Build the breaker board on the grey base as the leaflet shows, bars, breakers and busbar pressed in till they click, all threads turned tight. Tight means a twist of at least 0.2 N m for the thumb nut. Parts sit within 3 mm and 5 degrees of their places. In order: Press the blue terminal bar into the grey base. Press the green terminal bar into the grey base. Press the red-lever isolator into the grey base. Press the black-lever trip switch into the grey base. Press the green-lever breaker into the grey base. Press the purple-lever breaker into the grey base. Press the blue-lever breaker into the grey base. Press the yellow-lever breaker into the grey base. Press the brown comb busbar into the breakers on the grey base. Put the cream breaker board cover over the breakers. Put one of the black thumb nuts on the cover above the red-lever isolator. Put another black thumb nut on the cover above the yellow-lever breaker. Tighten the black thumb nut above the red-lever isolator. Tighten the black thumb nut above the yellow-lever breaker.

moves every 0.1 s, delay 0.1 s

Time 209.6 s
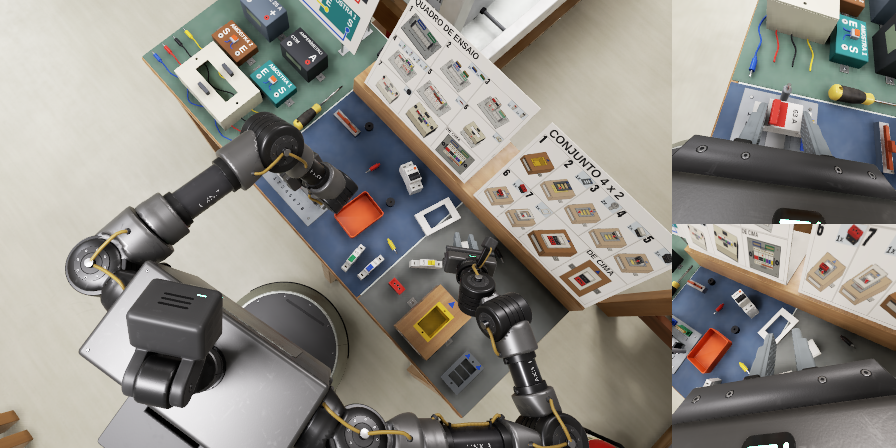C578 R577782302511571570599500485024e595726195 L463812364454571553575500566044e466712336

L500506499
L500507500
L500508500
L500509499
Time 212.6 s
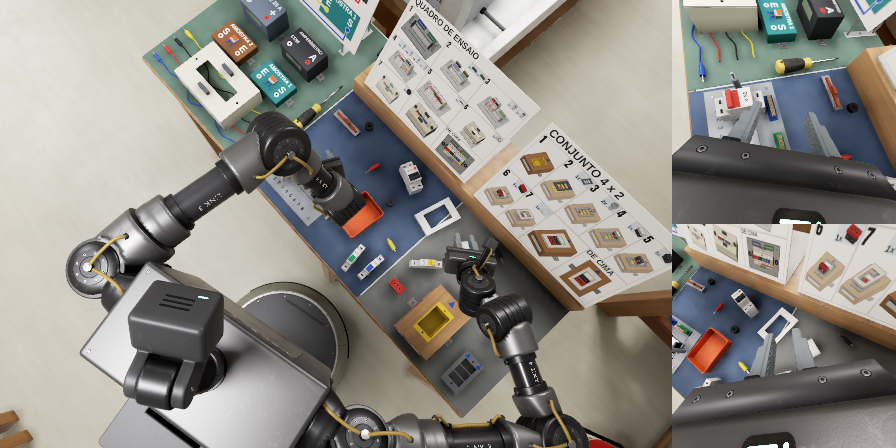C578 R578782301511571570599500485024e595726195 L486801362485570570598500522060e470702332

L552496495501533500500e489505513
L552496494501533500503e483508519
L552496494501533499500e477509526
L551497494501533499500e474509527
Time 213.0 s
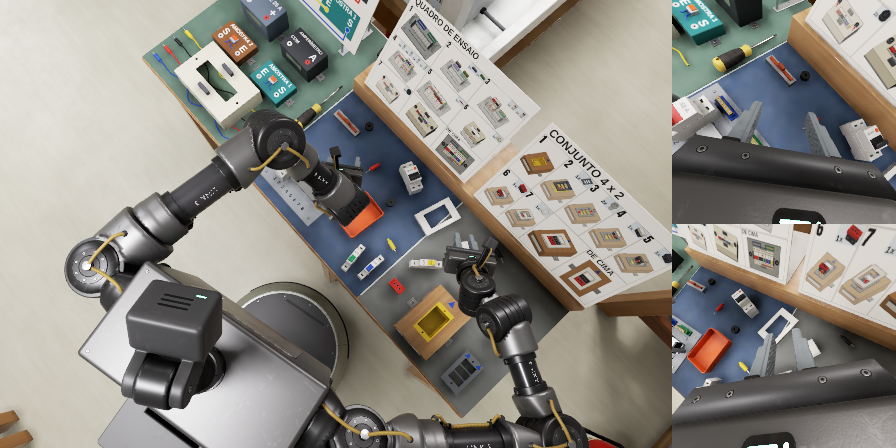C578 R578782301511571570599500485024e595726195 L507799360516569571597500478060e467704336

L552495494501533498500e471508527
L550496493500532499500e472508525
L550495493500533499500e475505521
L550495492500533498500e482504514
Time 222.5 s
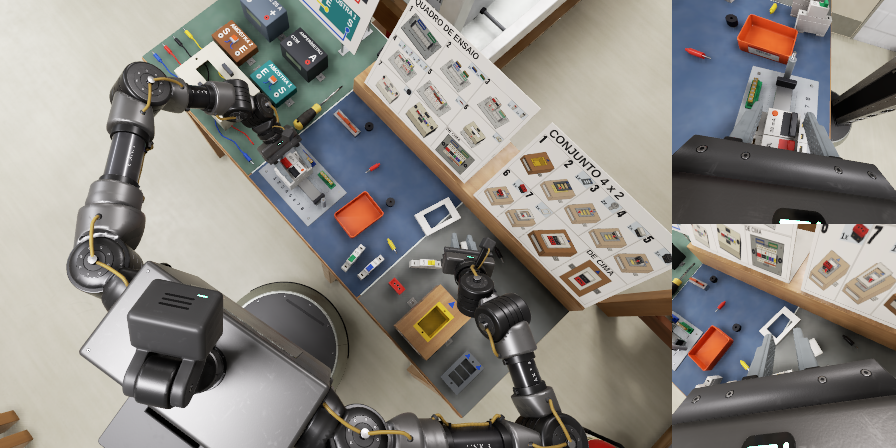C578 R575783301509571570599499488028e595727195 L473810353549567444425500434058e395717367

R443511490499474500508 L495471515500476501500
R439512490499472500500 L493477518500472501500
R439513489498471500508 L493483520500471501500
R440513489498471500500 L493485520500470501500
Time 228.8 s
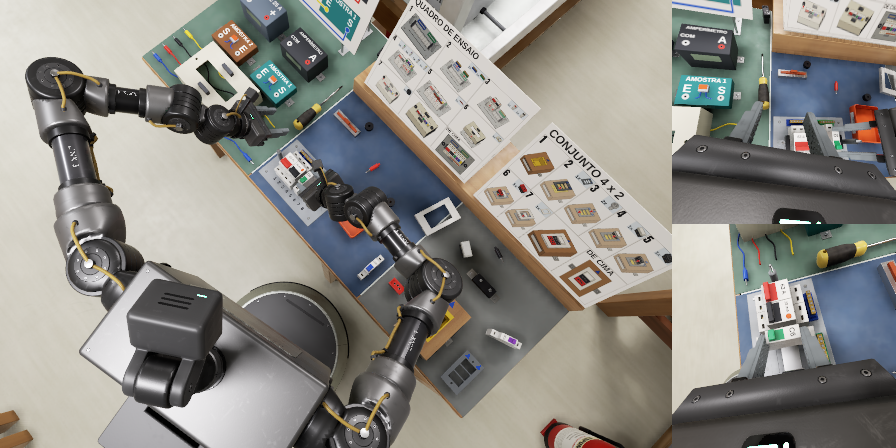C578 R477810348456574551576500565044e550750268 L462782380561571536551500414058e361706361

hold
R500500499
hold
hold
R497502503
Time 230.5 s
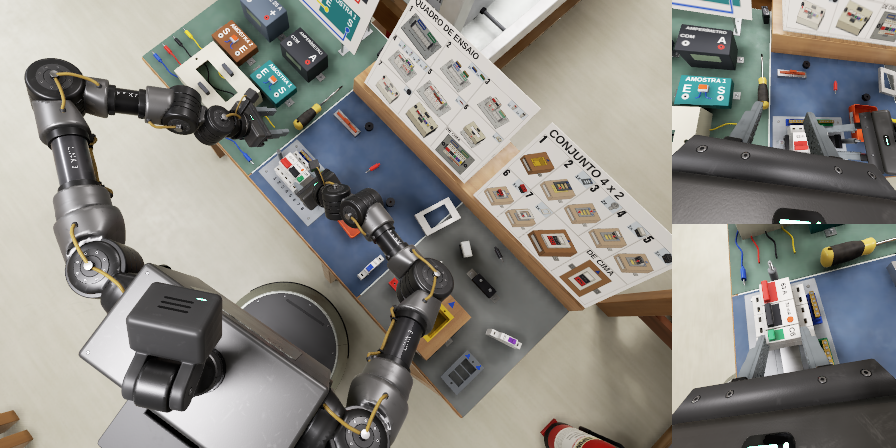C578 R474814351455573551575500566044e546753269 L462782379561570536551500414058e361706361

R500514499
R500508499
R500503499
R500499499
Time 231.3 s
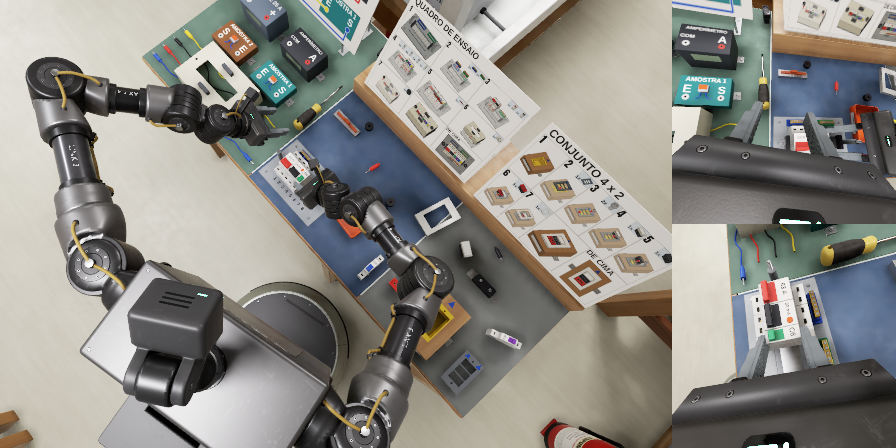C578 R474814351456574550575500566044e546752269 L462782380561571536551500414058e361706361

hold
hold
hold
R501499499
R501488500
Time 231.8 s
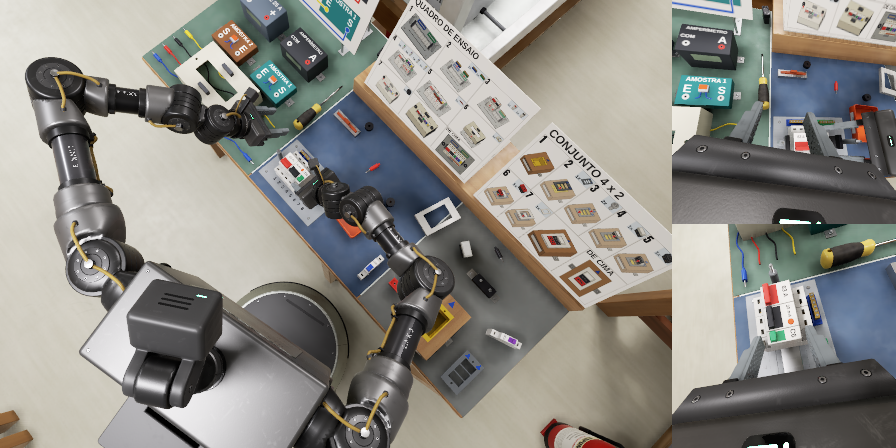C578 R474813350456574551575500566058e546752269 L462782380561571536551500414058e361706361

R501474500
R500459500
R499452499
R500457500
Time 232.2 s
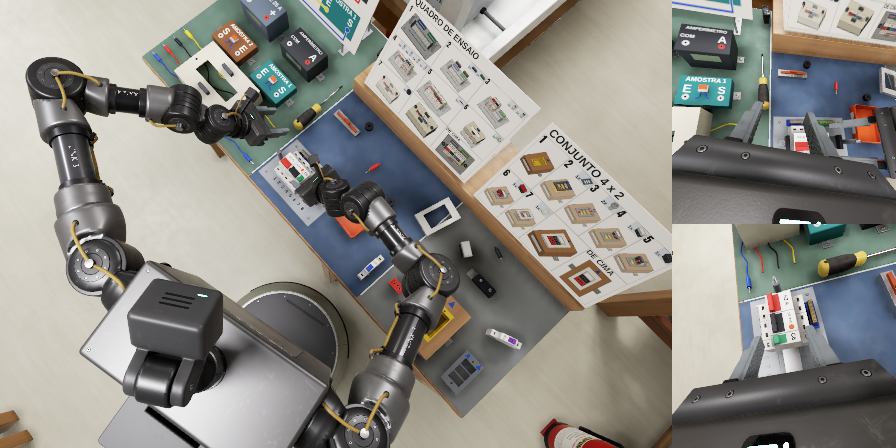C578 R474801351456574551575500566058e550745272 L462782380561571536551500414058e361706361

R500468500
R500483500
hold
hold
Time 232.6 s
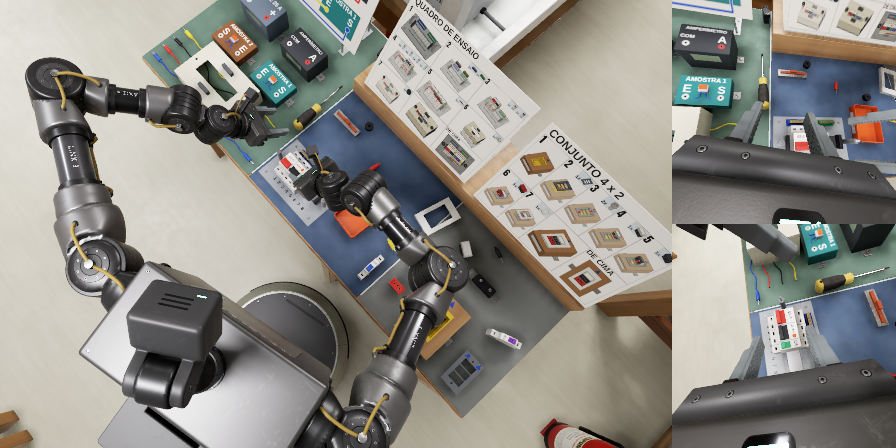C578 R474791350456574551576500566058e551740273 L462782380561571536551500414058e361706361

hold
R501500499
R507500499500501499500
R518500499500502498500
R532500497501505497500e520491490
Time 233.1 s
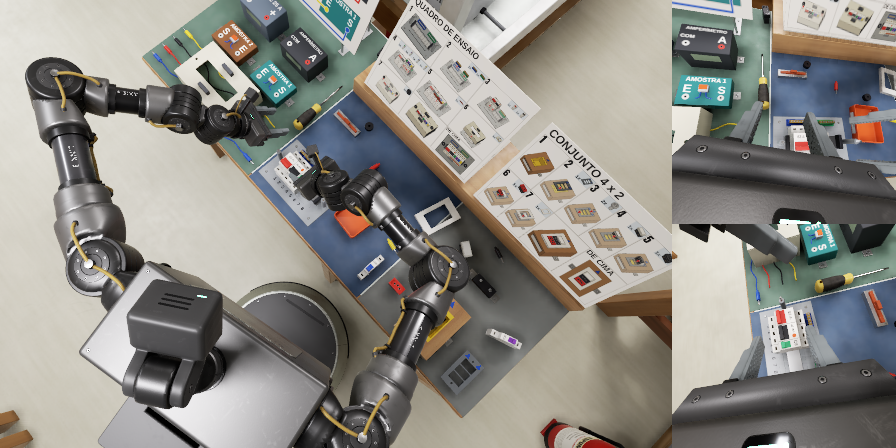C578 R475791350456574551576500565058e552740273 L462782380561571536551500414058e361706361

R545501495501507496500e529486485
R557500491501509496500e535482480
R568498487501511495500e541480473
R575495481501512495500e545475467
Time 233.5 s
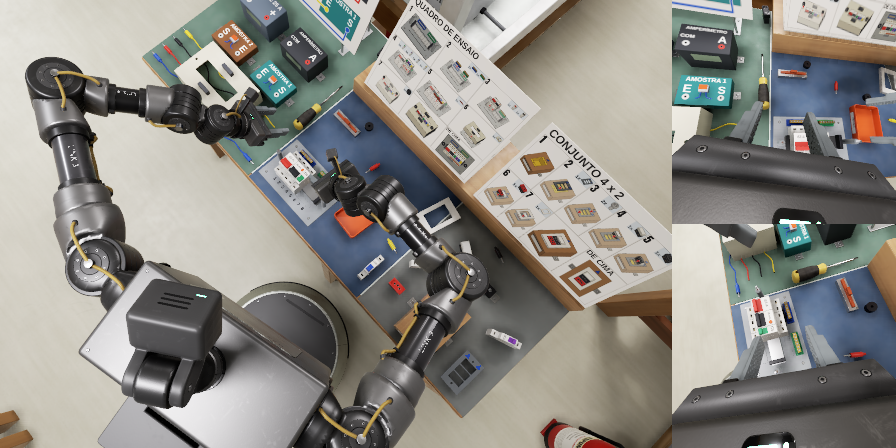C578 R495791348466576556582495557058e566733265 L462782380561571536551500414058e361706361

R580492476502514495500e547471460
R582489469502516496500e546468454
R582487462501517497500e543466449
R578485457501517499500e540466443
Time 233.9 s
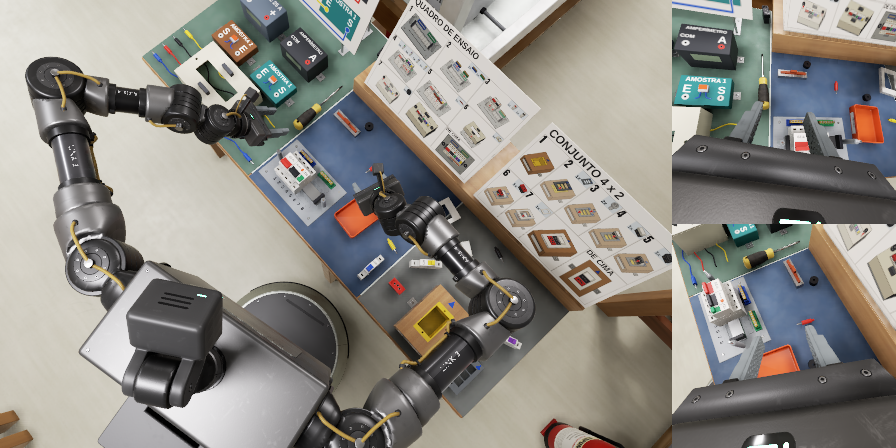C578 R526787337483576563591488539058e584721247 L462782380561571536551500414058e361706361

R573484452501518500500e534470439
R564483449502518502500e528472436
R555483448502518503500e522474437
R546483449503517504500e515477438
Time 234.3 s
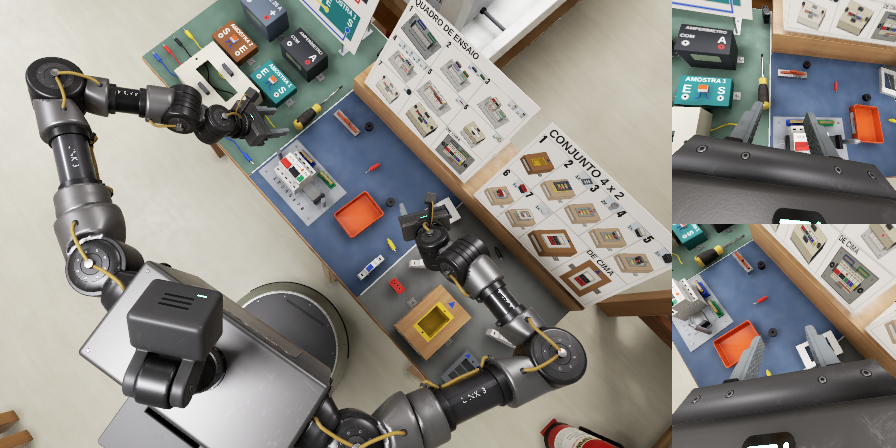C578 R551782321496575566597488519058e594712229 L462782380561571536551500414058e361706361

R537485451503516505500e509481441
R527487456503514505500e506486447
R520489463502513505500e502490457
R514491470502510505500e500492464
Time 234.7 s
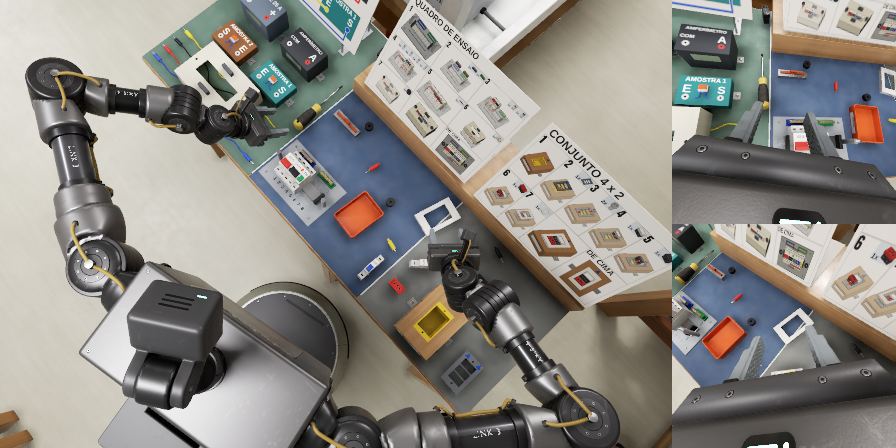C578 R567775299508572569600495494058e598703201 L462782380561571536551500414058e361706361

R509494478502508504500
R505496486501505503500
R502497494
hold
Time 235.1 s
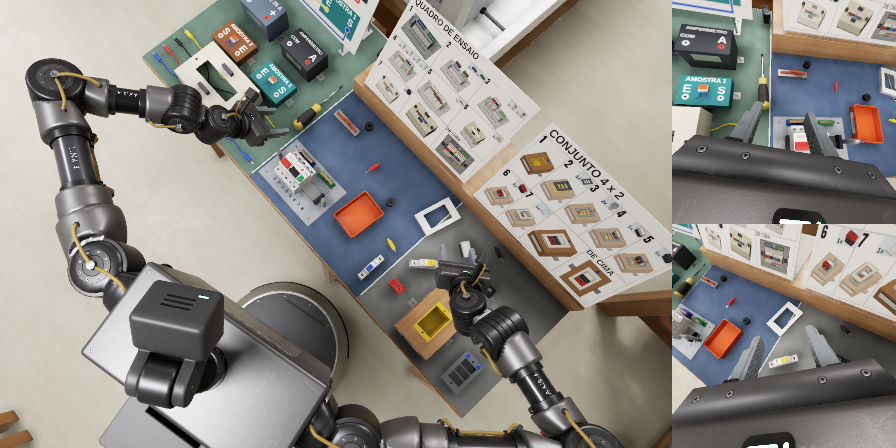C578 R571772291511571570599500485058e598702193 L462782380561570536551500414058e361707361

hold
hold
hold
R506502496500509500500
R512504491499519501500
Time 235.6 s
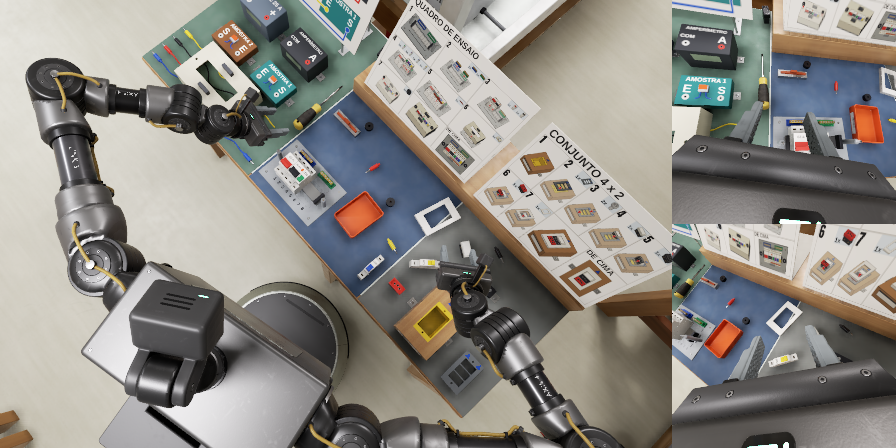C578 R571772291511571570599500484058e598702193 L462782380561571536551500414058e361707361

R516507487498527501500
R518508486498531502500
R519508486498532501500e494474561
R519507485498532501500e488467574
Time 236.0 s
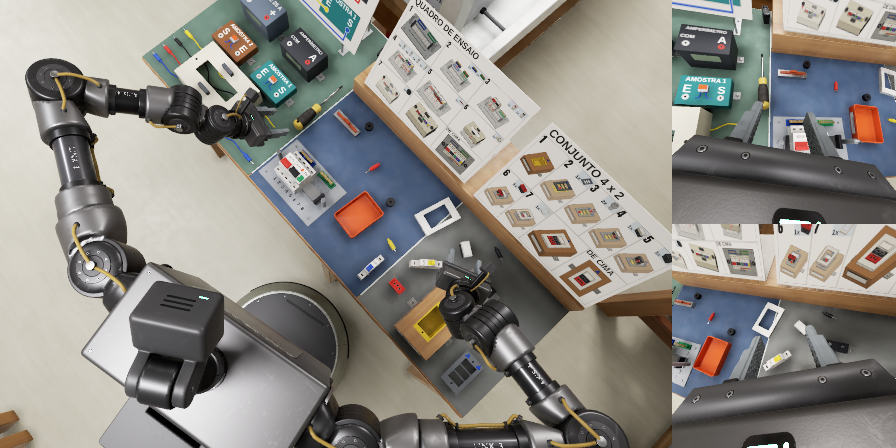C578 R576775286530573562589502455058e598699202 L462782380561571536551500414058e361707361

R520506484498532501500e481466580
R521506483498533501503e475472577
R521506482498534501500e470472571
R521506481498535501500e469478561
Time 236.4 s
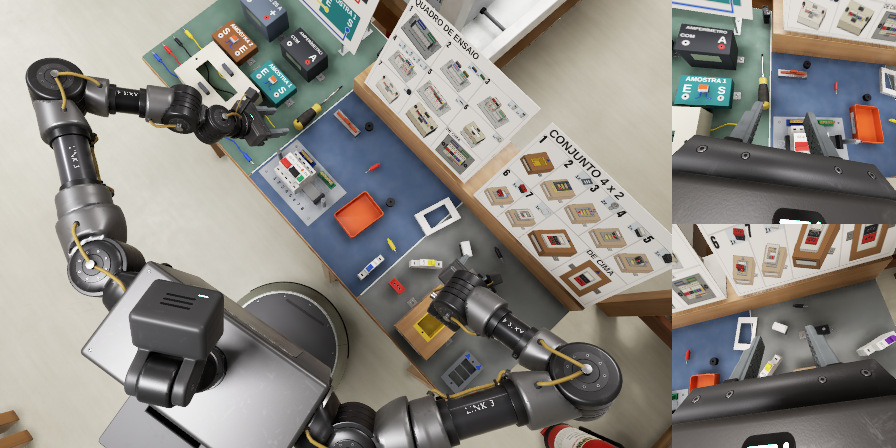C578 R584778279552575540558503418061e590686235 L462782380561571536551500414058e361707361

R520506480498535501500e474483546
R518507480498535502500e479488533
R517508480499535502500e486494521
R516508480499534502500e492500512
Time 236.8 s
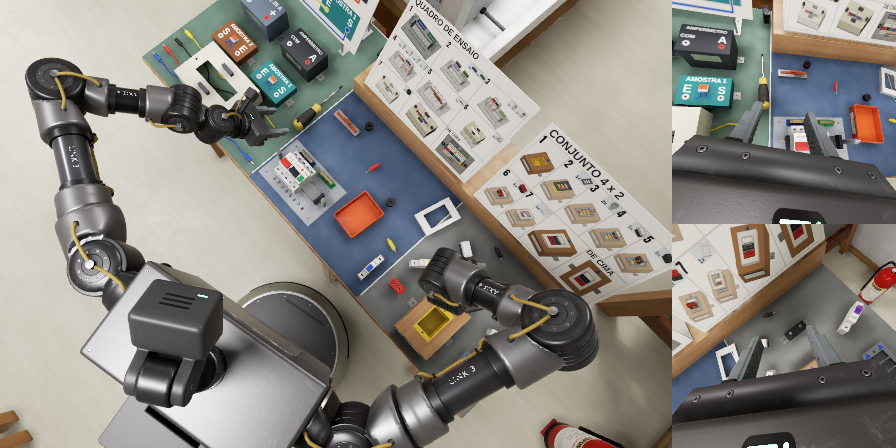C578 R592781272562577511515502401061e582681248 L462782380561571536551500414058e361707361

R515508481499534502500
R515507481500534503500
R514507481501534503500
R513508481501533503503
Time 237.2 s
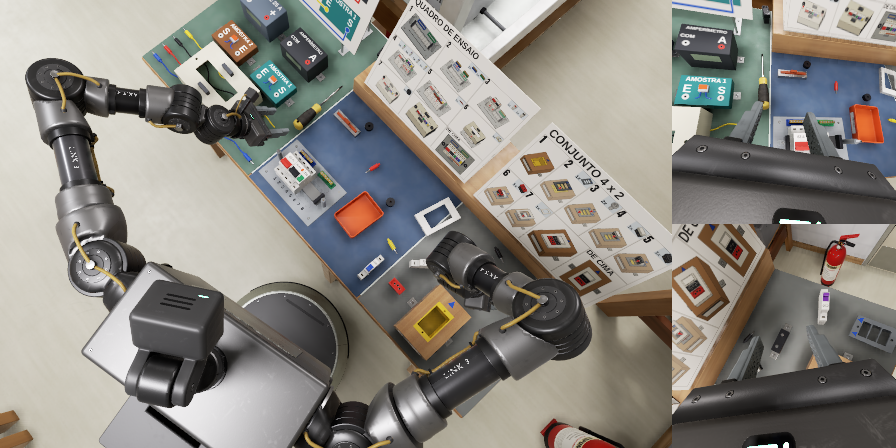C578 R598784264558579482469502405061e583683248 L462782380561571536551500414058e361707361

R512508482501533502500
R512508483501533502500
R512508483502533502500e506509493
R512508483502533502500
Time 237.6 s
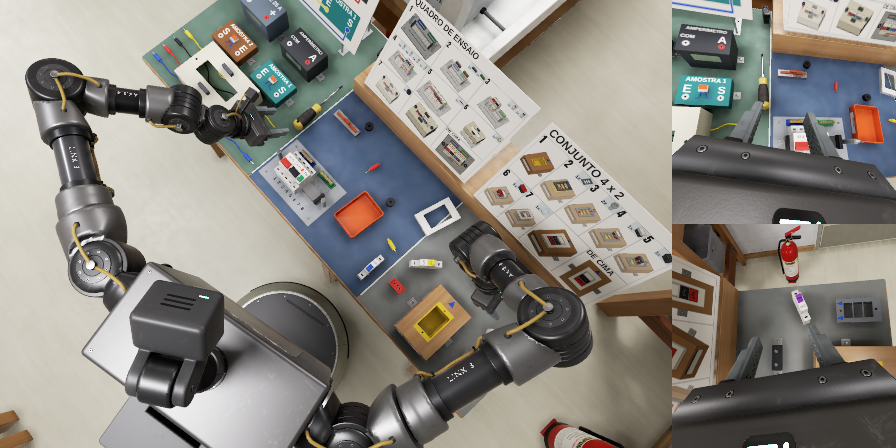C578 R602787258545581463434502425064e585687246 L462782380561571536551500414058e361707361

R512508483502533501500
R511508484502533501500
R511507485503533501500
R511508486503533501500
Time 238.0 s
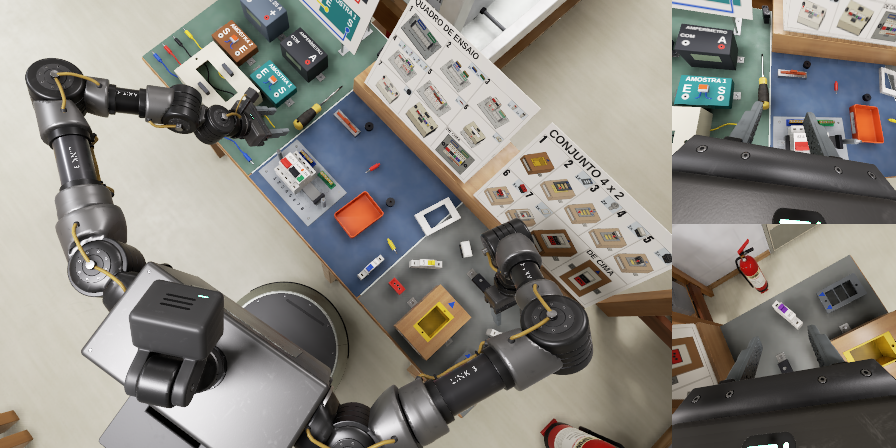C578 R606790252523583449408502462064e588692243 L462782380561571536551500414058e361707361

R511508486503533501500
R511508486502533500500
R511509487502533500500
R511511488503533500500
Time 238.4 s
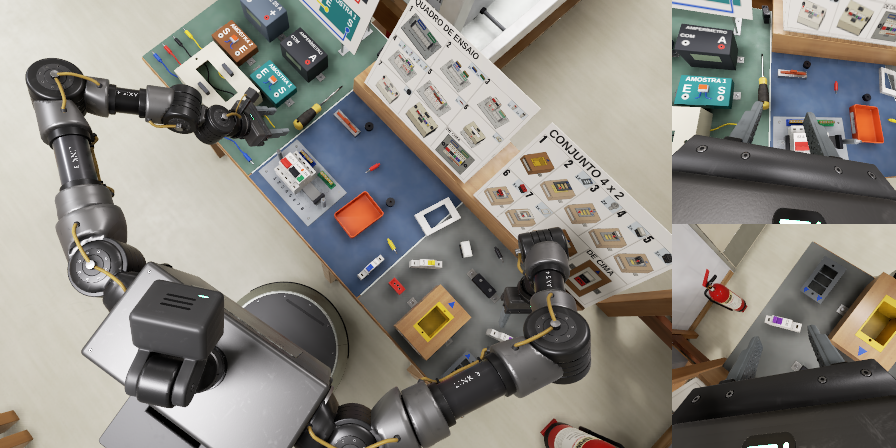C578 R611794246495585448401501512064e590700239 L462782380561571536551500414058e361707361

R508516489503527500500
R505521491502519500500
R502524493501510500500
R500523496500504500500
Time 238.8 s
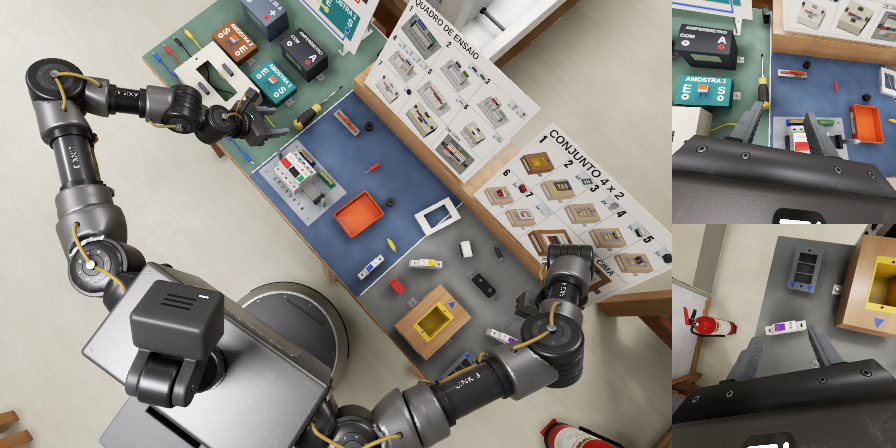C578 R614799242479587455410500543064e591707237 L462782380561571536551500414058e361707361

R499516498
R499508500
hold
hold
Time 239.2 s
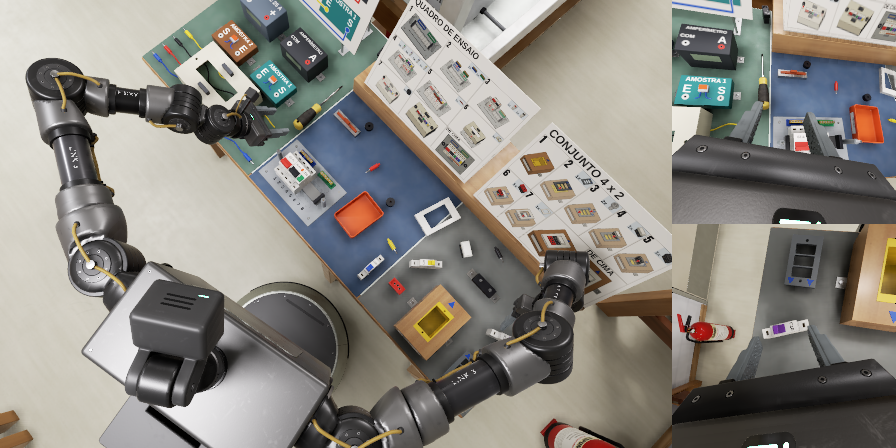C578 R614806241477587456411500546064e590713238 L462782380561571536551500414058e361707361

hold
R499505497
R498511495500499500500
R497516494
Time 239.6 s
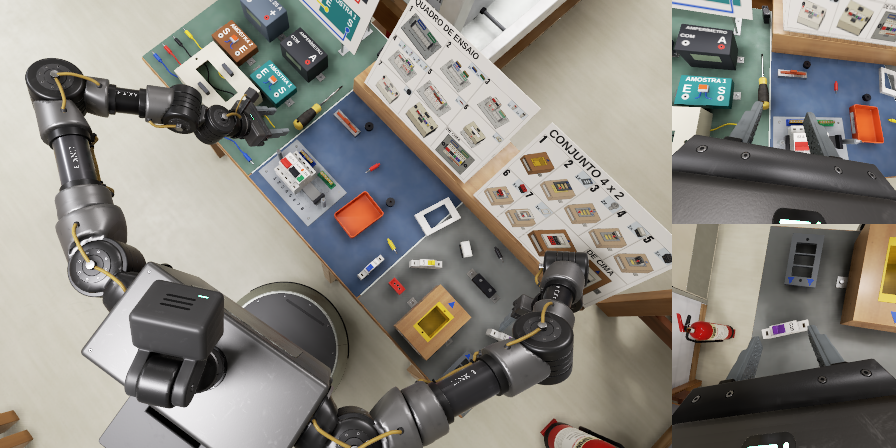C578 R613808240478587456411500546064e591714237 L462782380561571536551500414058e361707361

R498518494e500510500
R498519495e498510501
R498518496
R498511498
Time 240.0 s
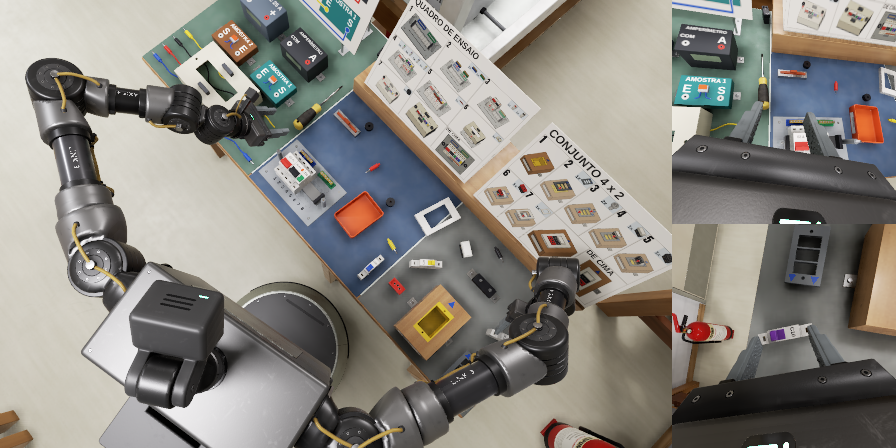C578 R613815238478587455411500545064e590718237 L462782380561571536551500414058e361707361

R499504499
hold
R500500500500500500468
R500500500
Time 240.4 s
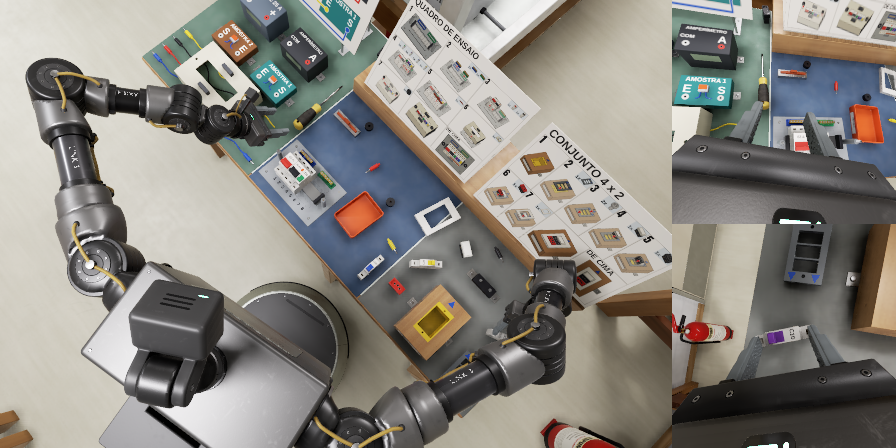C578 R612816238478587456411500545064e590719237 L462782380561571536551500414058e361707361

hold
hold
hold
hold
R500486500500500500490
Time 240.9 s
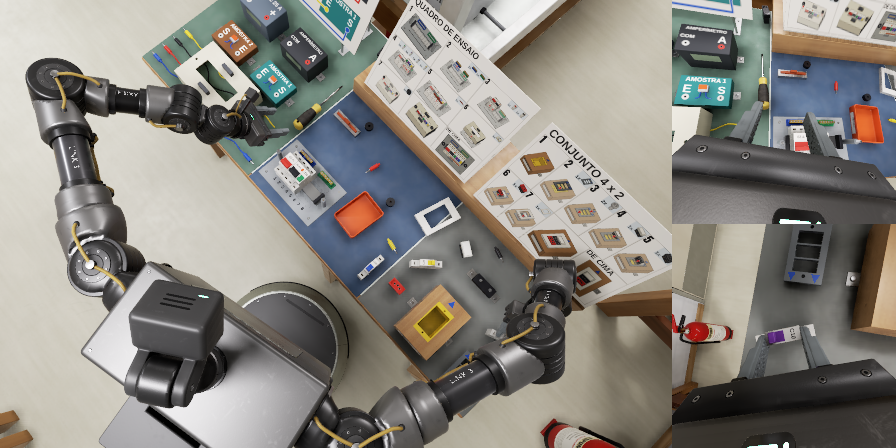C578 R612817238478587455411500545044e590719237 L462782380561571536551500414058e361707361

R500470500
R498454502500497500500
R493448504500493501500e506453489
R485453511500485501500e502451497
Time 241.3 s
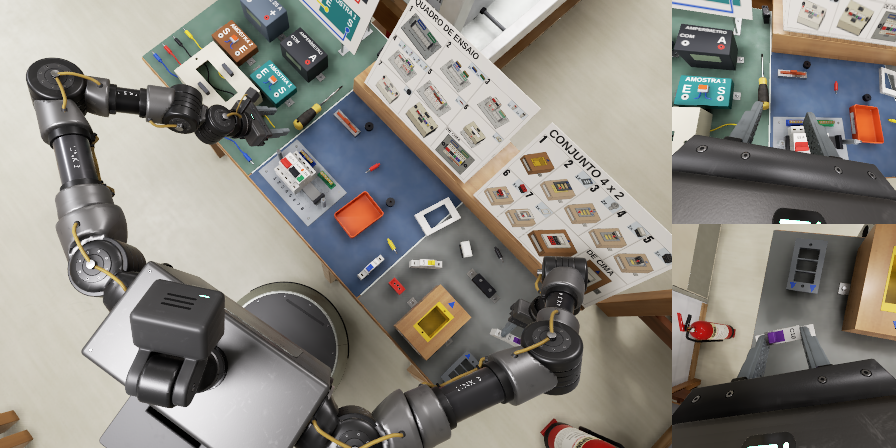C578 R612804238479587455410500543044e592711233 L462782380561571536551500414058e361707361

R477465517500478500500
R472479523499472500500
R470490525499469500500
R469497526500467500500
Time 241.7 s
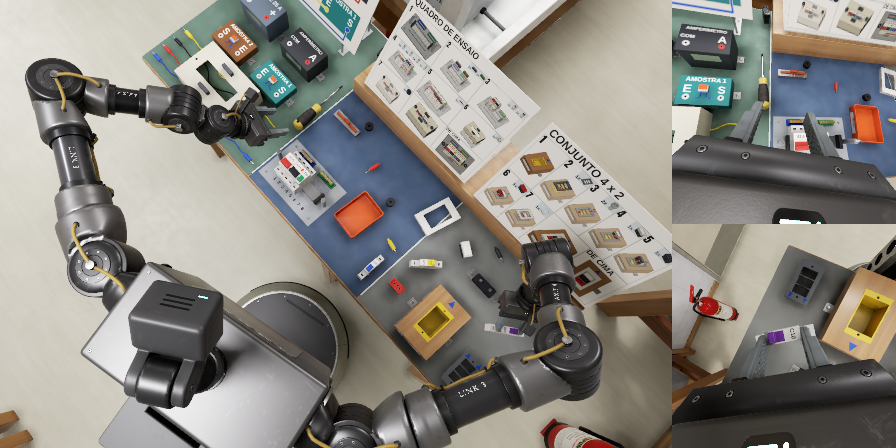C578 R602792247497587450400500507044e591694236 L462782380561571536551500414058e361707361

R469499527500467501500
R469499527500468501500
R469499528500468500500e483492530
R469499528500468500500e478487534
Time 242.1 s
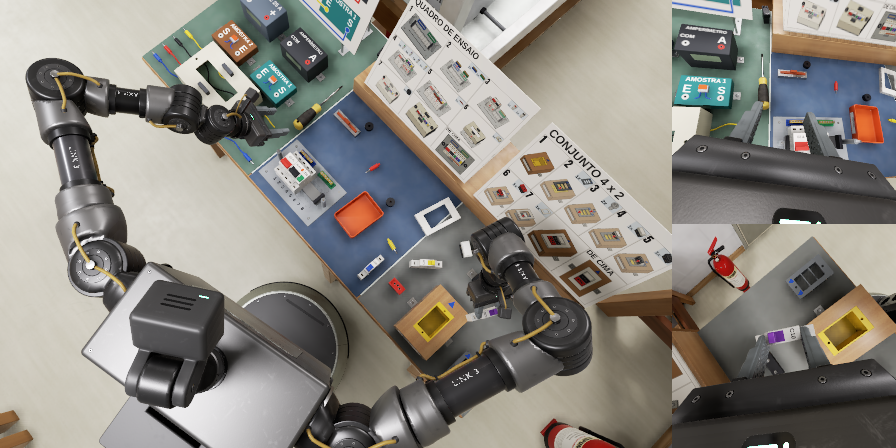C578 R591791256516587453405500468044e588691243 L462782380561571536551500414058e361707361

R469499528500468500500e473483537
R468500529500468500500e472488536
R468500529500468500500e474494532
R468500529500467500500e474497530
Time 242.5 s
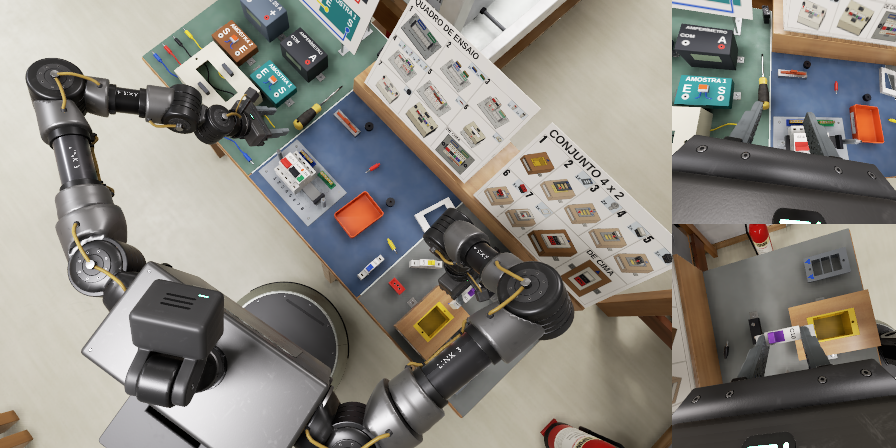C578 R579791267535587465428500430044e578686257 L462782380561571536551500414058e361707361

R468499529500467500500e473497528
R467500529500467500500e472497527
R467499530500468500500
R466499530500468500500
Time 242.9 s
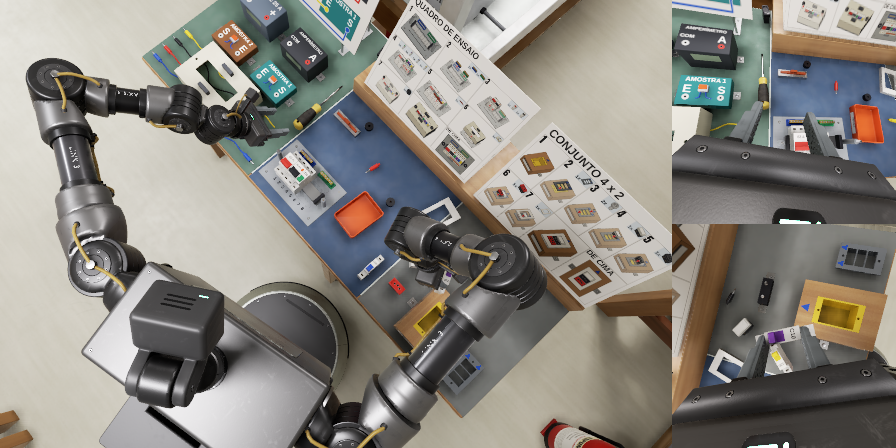C578 R565791281548587486472500404044e564685271 L462782380561571536551500414058e361707361

R465500530500468500500
R465500530500467500500
R465500530500467500500
R464499530500467500500e477498514
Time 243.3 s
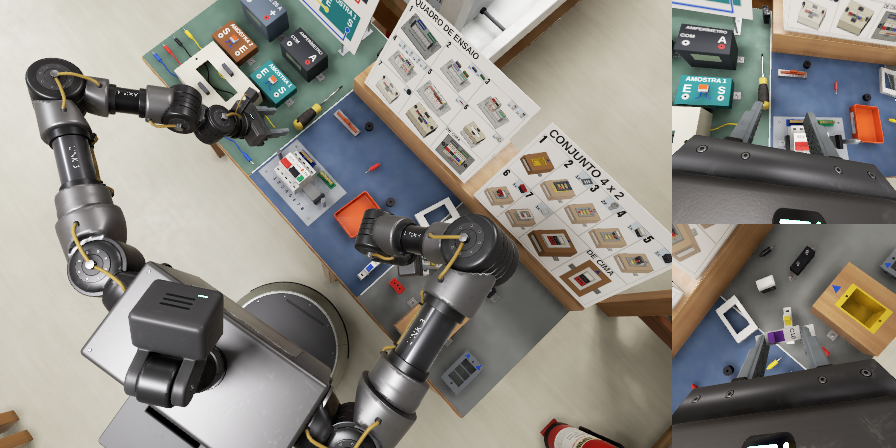C578 R551791293549587508516500401044e554685279 L462782380561571536551500414058e361707361

R464500530500468500500e479498512
R464499530501468501500e484498508
R463500530501467501500e492505505
R463499529500467500500e497507503
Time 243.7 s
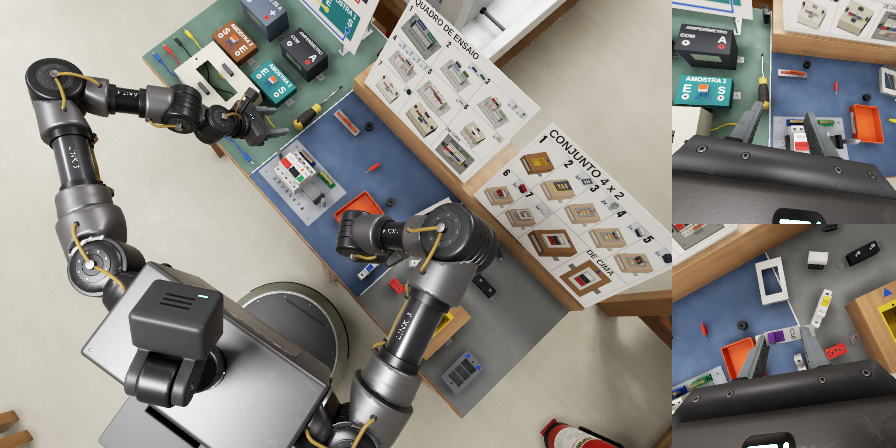C578 R538791303542587526552500415044e548685282 L462782380561571536551500414058e361707361

R463500528500468500500e501506501
R463499529500468500500e504505499
R462499528501468501500e505504498
R462499528501467501500
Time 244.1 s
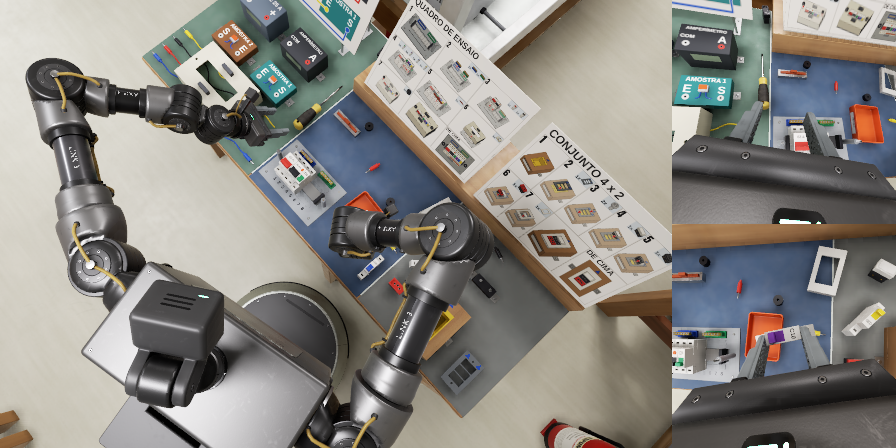C578 R523791315527587542584499446044e548687283 L462782380561571536551500414058e361707361

R461500528501467501500
R462500527500467500500
R462499527500467500500
R461499526500467501500e504507499
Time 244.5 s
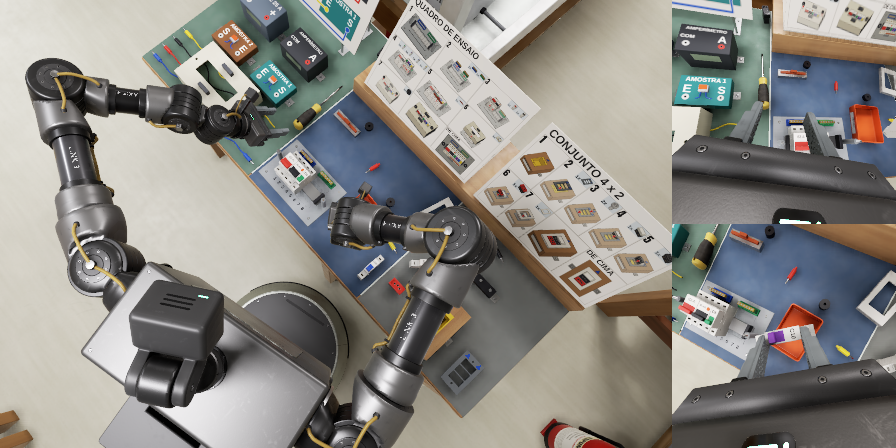C578 R508791326506587549599499488044e550690282 L462782380561571536551500414058e361707361

R461499526500467501500e500506501
R461499525501467501500e496505503
R461500525501467501500
R462504524500468501500
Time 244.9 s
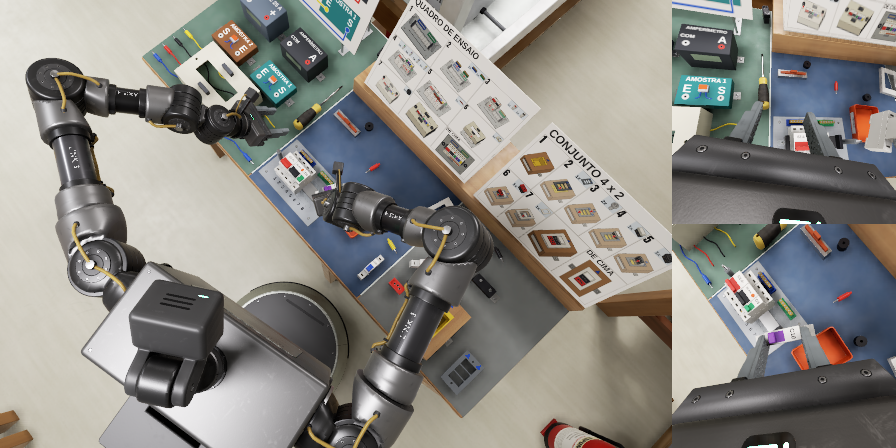C578 R493791336484587547595500532044e550692283 L462782380561571536551500414058e361707361

R464510522500469501500
R474520516500478501500
R486527509500487500500
R495530503e496532502
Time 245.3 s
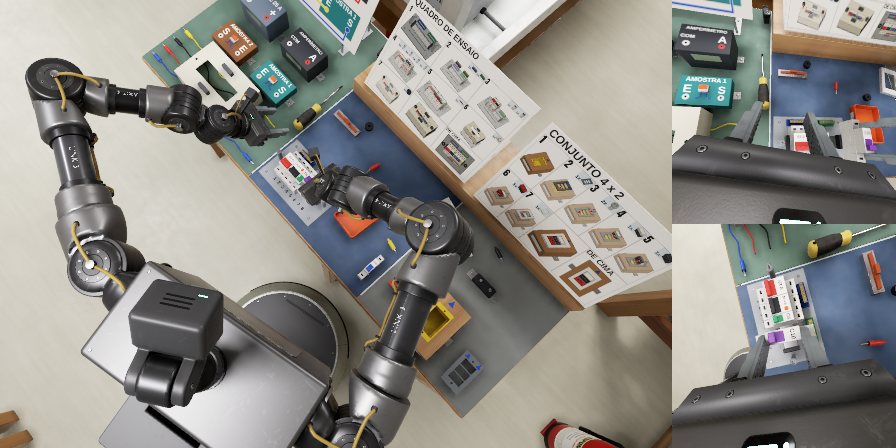C578 R480798344468587538576500565044e543700287 L461782380561571536551500414058e361707361

R499528500e501530499
R501524499e500524499
R501519499e498518500
R500511500e500510499
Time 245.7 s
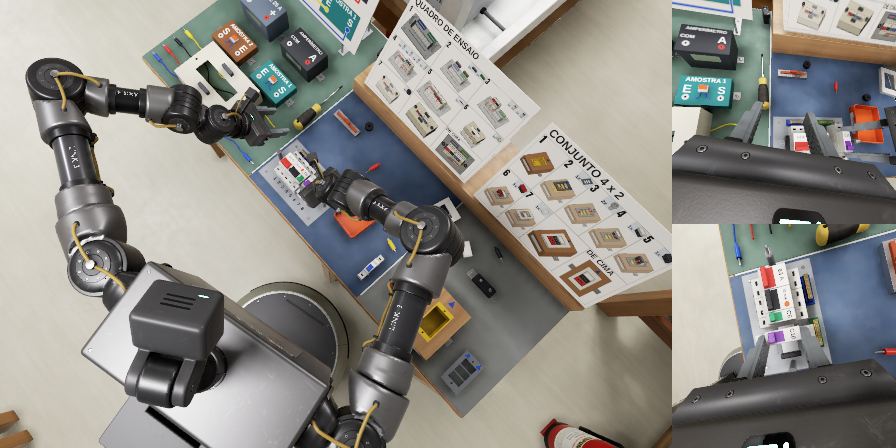C578 R480808344467587538575500566044e542711287 L462782380561571536551500414058e361707361

R500505500e501505499
hold
hold
hold
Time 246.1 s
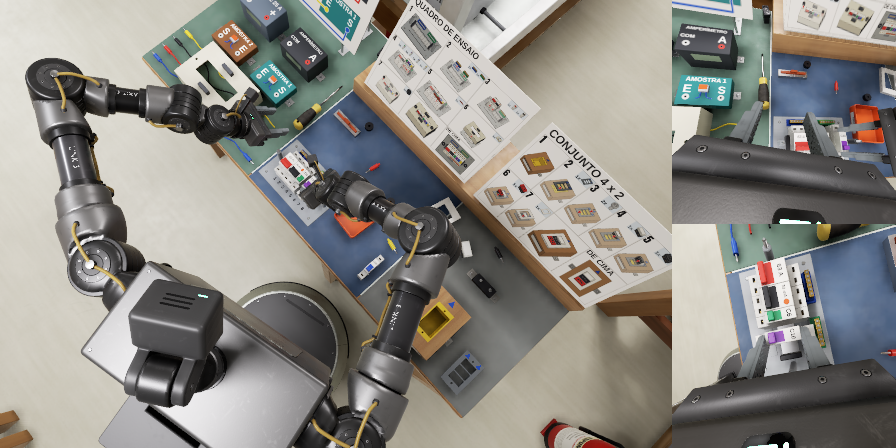C578 R479810345467587538575500566044e542712287 L462782380561571536551500414058e361707361

hold
hold
R497503503
R495505505e495510501
R494507506e494512501
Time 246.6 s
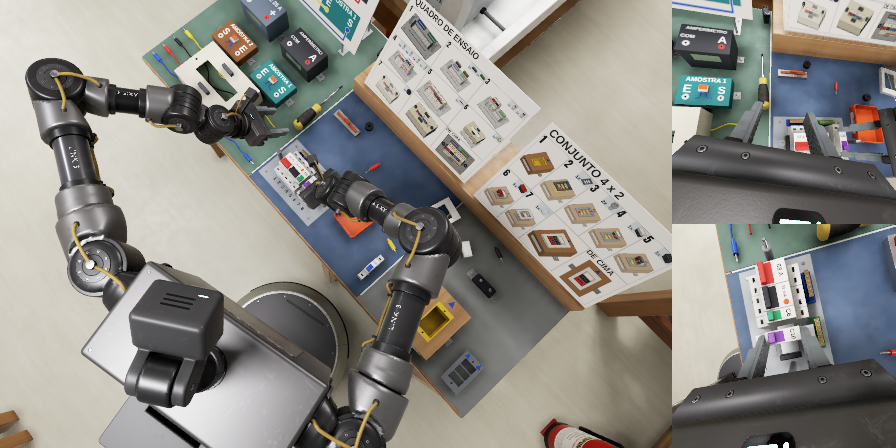C578 R479810345467587538575500566044e541714287 L462782380561571536551500414058e361707361

R495506505e496512500
R497505503e497509500
R499504501
R500504500
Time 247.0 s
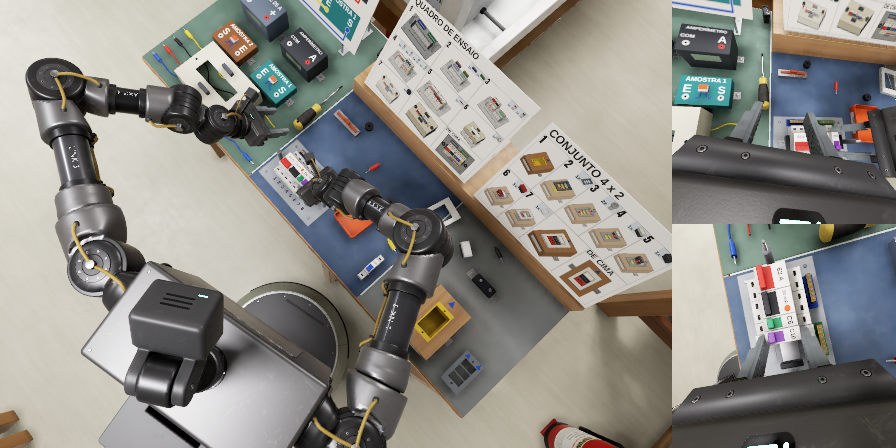C578 R477812347467587537575500566044e540717287 L462782380561571536551500414058e361707361

R500506499
R500508499
R500510500
R500512499
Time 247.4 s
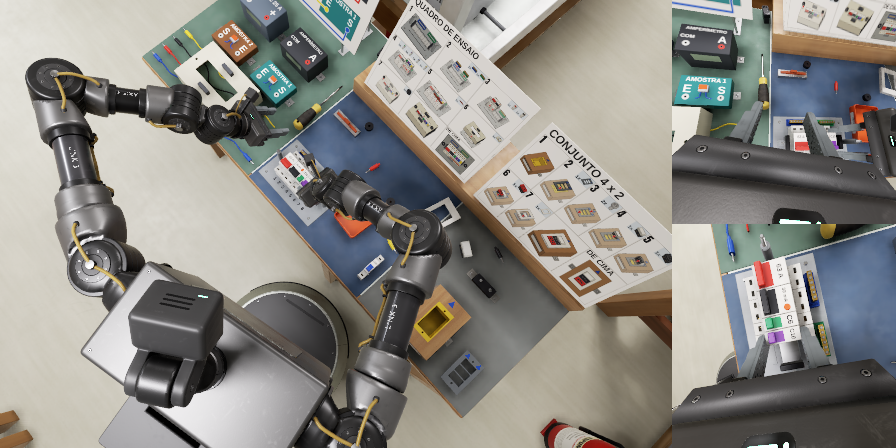C578 R477814347467586538575500566044e539719287 L462782380561571536551500414058e361707361

R500515499
hold
hold
R501508499
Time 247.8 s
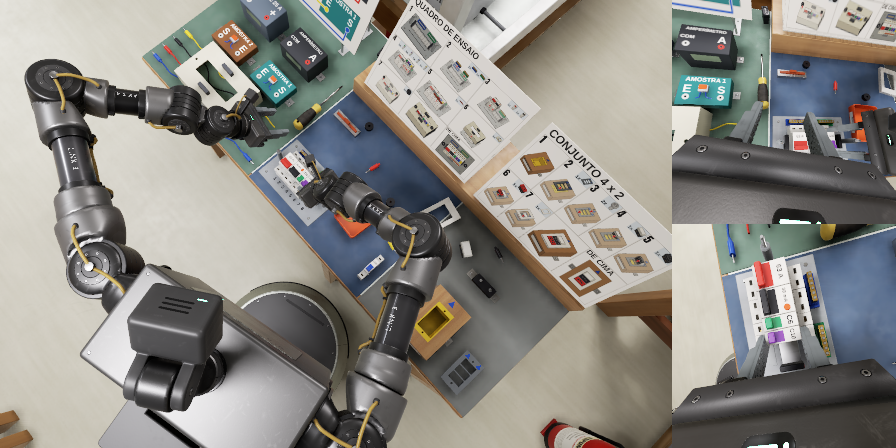C578 R477815347466586539575500566044e540720287 L462782379561570536551500414058e361707361

R501502499
R501499499
R500496499
hold
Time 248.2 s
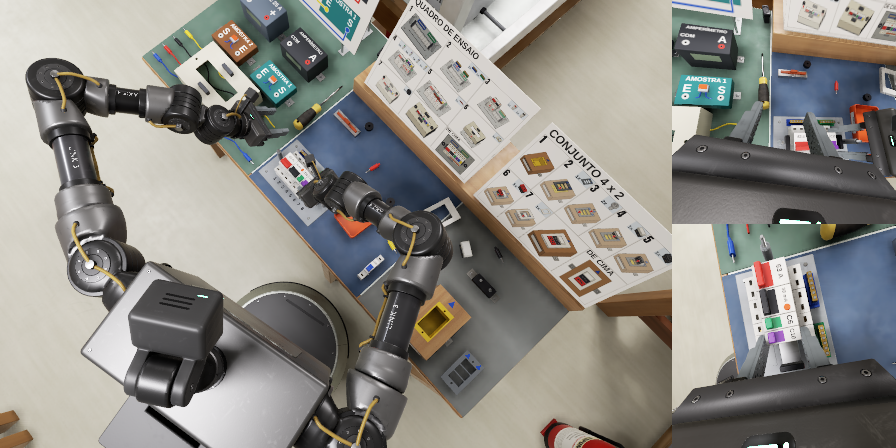C578 R477815347467586538575500566044e540719287 L462783380561571536551500414058e361707361

hold
hold
hold
R500496499499499500514
hold
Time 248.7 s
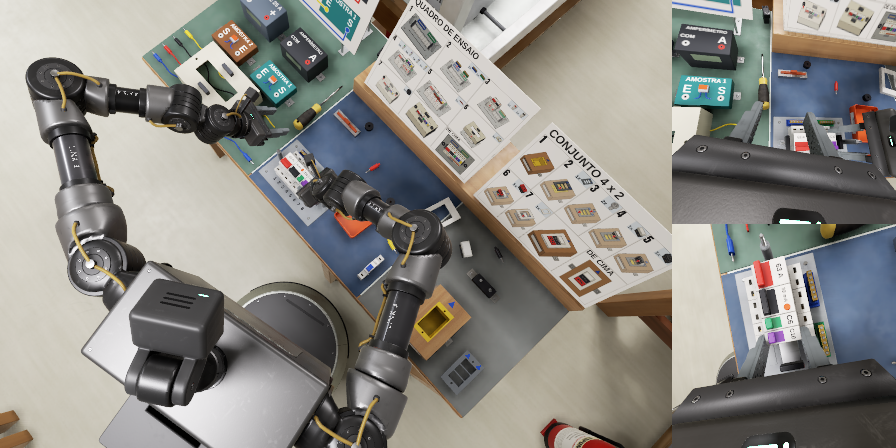C578 R477815347467587538575500566044e539719287 L462782380561571536551500414058e361707361

hold
hold
R501499498
R501488499500500500500
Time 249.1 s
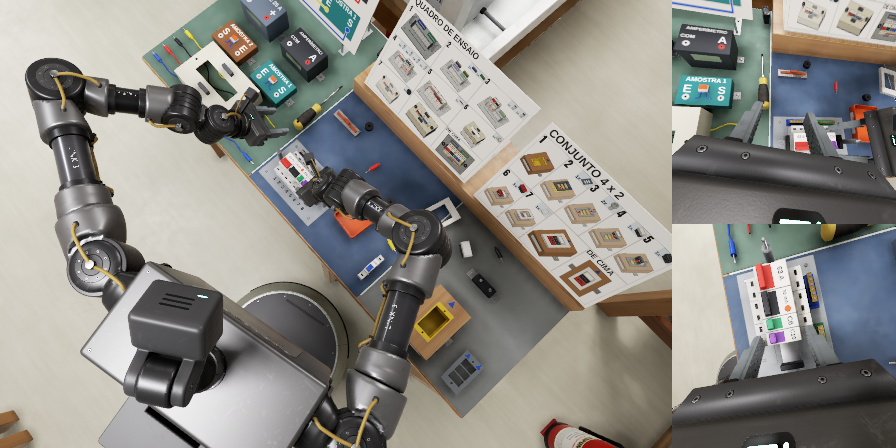C578 R477813347467587537575500566058e539718287 L462782380561570536551500414058e361706361

R502476499
R505472493
R511478485501500501500
R520486474502500502500
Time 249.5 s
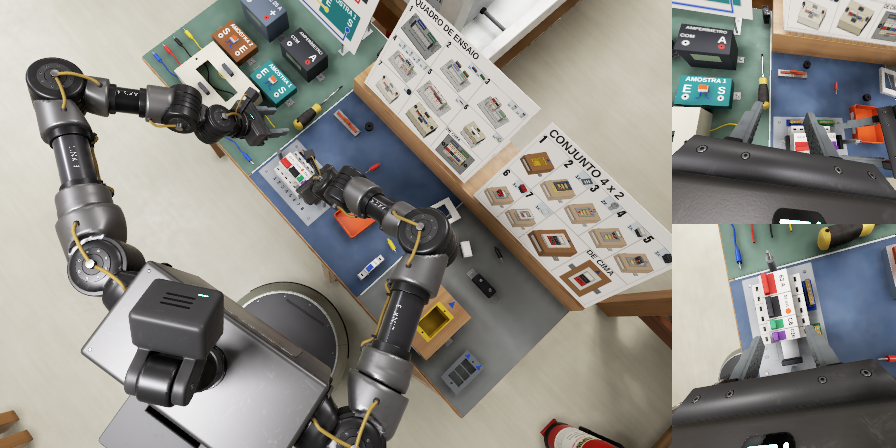C578 R478806346467587537575500566058e542712287 L462782380561571536551500414058e361707361

R528491465502500503503
R533495458503500503500
R534495456503500503500e547495467
R533495455503500503500
